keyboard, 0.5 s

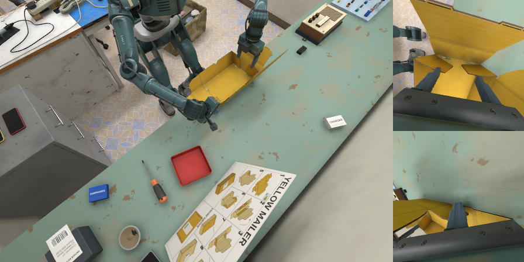R 81 740 425, 49 77 41, -58 64 -51, 0. L 233 685 678, 0 100 -2, 66 -1 -75, 82. Base. Camera 1576, -1 92 40, 100 2 0

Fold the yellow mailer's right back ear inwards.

R> a8 r17 w58 k5 e3
